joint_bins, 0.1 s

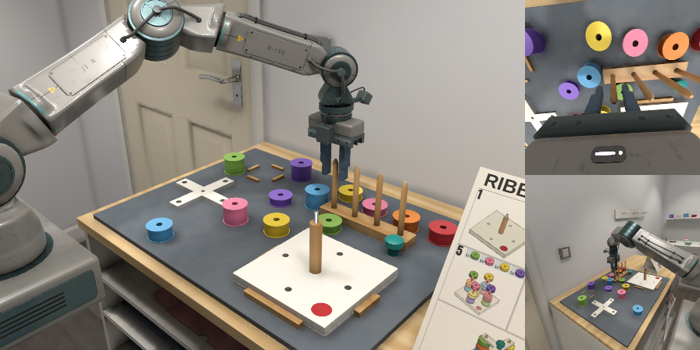R joints -3 61 -48 66 43 70 -42, 673 -222 119, 0 -1 -100, 0 -100 1, 34. Torso joints 574. Base. Camera -144 -839 597, 63 65 -43, 71 -71 -3

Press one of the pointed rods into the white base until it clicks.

128 128 128 128 128 128 128 0 128 128 128 128
